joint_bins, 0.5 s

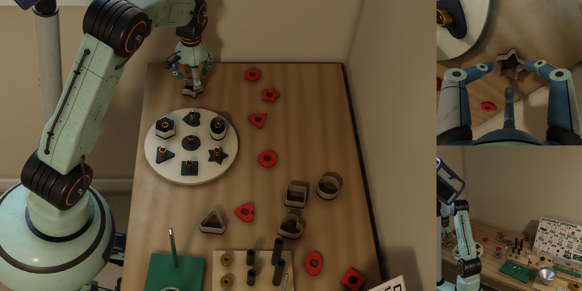R joints -59 25 97 -13 52 -37, 249 435 855, 0 1 -100, -23 97 1, 62, tips 0 -39 146, 34 20 146, -34 19 147. Torso joints 143. Base. Camera 334 -651 1987, -1 60 -80, 100 1 0

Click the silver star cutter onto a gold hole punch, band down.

129 127 134 127 123 129 112 128 128 128 128 128 128 128 128 128 128 128 128 128
